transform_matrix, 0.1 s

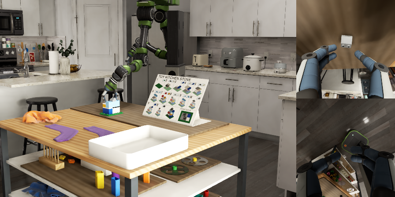R 346 -175 1121, 0 0 -100, -79 -62 0, 21, tips 0 -19 129, 12 18 131, -12 18 131. L 212 662 940, 23 -24 -94, 68 74 -2, 44, tips 0 31 145, 12 -30 146, -12 -30 146. Base. Camera -858 3006 1410, 31 -94 -18, -95 -31 0
right matrix: 0.616 -0.787 -0.003 0.346 -0.787 -0.616 -0.001 -0.175 -0.001 0.002 -1.000 1.121; gripper: 0.021; thumb: 0.000 -0.019 0.129; index: 0.012 0.018 0.131; middle: -0.012 0.018 0.131
left matrix: -0.701 0.677 0.227 0.212 0.634 0.736 -0.238 0.662 -0.327 -0.023 -0.945 0.940; gripper: 0.044; thumb: 0.000 0.031 0.145; index: 0.012 -0.030 0.146; middle: -0.012 -0.030 0.146
base: 0.000 0.000 0.000

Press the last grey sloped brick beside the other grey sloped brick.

right matrix: 0.616 -0.787 -0.002 0.346 -0.787 -0.616 -0.001 -0.175 0.000 0.002 -1.000 1.121; index: 0.012 0.018 0.130
left matrix: -0.705 0.672 0.226 0.210 0.630 0.741 -0.233 0.662 -0.324 -0.021 -0.946 0.915; gripper: 0.045; thumb: 0.000 0.032 0.145
